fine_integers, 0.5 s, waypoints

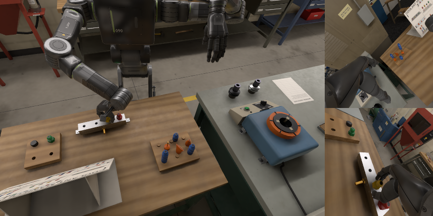R 442 -99 900, 0 1 -100, -53 -85 -1, 34, tips 15 22 125, 24 71 125, 6 72 126, -10 40 66, -22 39 59. L 335 352 1223, 0 0 -100, -100 0 0, 96, tips 15 12 123, 21 -106 124, 4 -106 125, -13 -107 122, -28 -104 102. Base. Camera 967 97 1640, -62 9 -78, 7 100 6
44190,-9867,89963,-30127,8677,50,3445,1517,2177,12462,2398,7093,12530,616,7152,12564,-991,4043,6557,-2152,3933,5926,33538,35154,122257,22183,-22200,-29,9600,1505,1200,12308,2108,-10565,12424,399,-10619,12530,-1253,-10690,12154,-2813,-10437,10222,0,0,0

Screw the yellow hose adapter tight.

44073,-9943,89966,-30390,-8023,83,3434,1533,2129,12468,2394,7070,12533,624,7079,12567,-998,4001,6601,-2077,3889,5931,33534,35134,122278,22190,-22204,-24,9600,1505,1200,12308,2108,-10564,12424,399,-10619,12530,-1253,-10690,12154,-2813,-10437,10222,2,-1,0
